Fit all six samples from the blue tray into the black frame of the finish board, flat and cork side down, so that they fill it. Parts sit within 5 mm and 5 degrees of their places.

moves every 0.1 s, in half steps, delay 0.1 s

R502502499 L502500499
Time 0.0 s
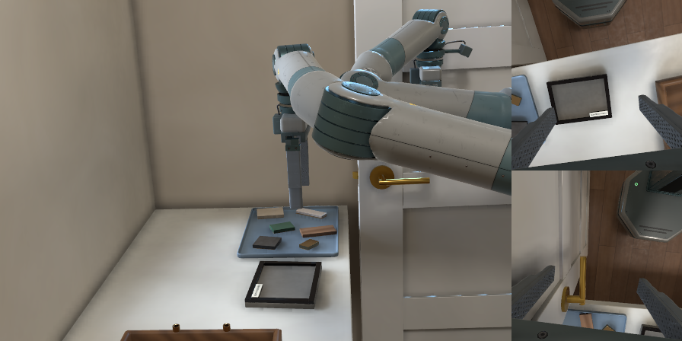C517 R604609660500600500482500402128e553570600 L519614582500600500482500402128e535557499

R501502488
R502502471
R502500451
R502500433
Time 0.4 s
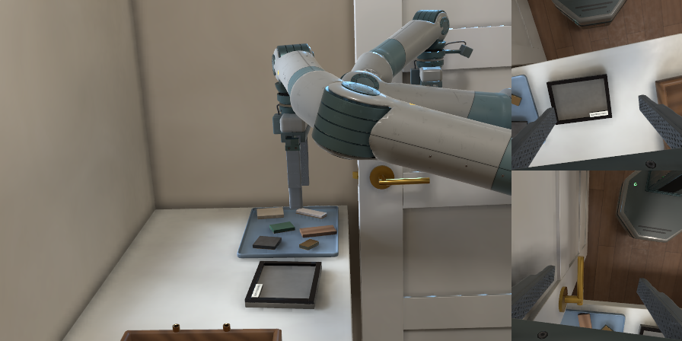C517 R604609658500600500482500402128e553571598 L519614582500600500482500402128e535557499

R503500439e505518449
Re501518469
R501502484
hold
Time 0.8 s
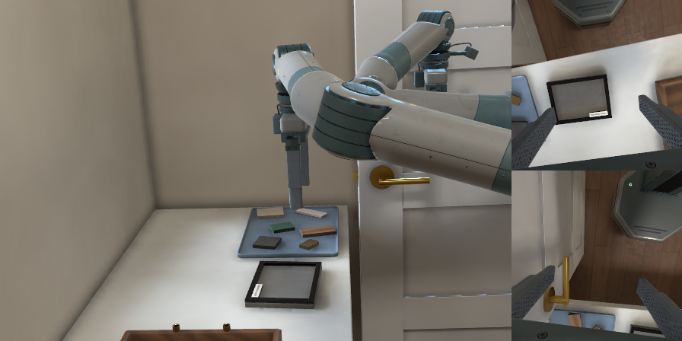C517 R604609649500600501482501402128e553573589 L519614582500600500482500402128e535557499

hold
hold
hold
hold
R504502498
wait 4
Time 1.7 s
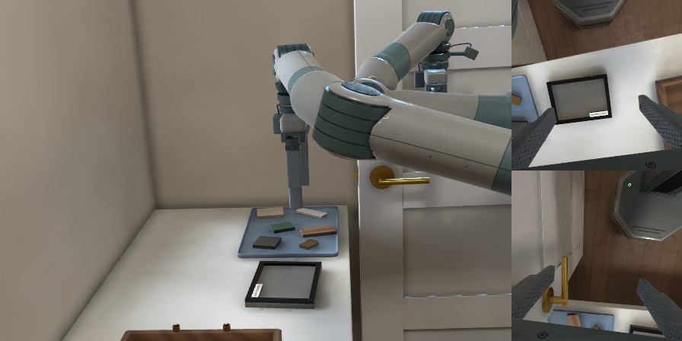C517 R604609649500600500482500402128e553573589 L519614582500600500482500402128e535557499

R504494498e500494500 L502494499e500492500
R504482498e500482500 L502482499e500480500
R503464501e500466500 L502464499e500464500
R503450501e500452500 L502448499e501452502
R503440501e500442500 L502438499e501444502
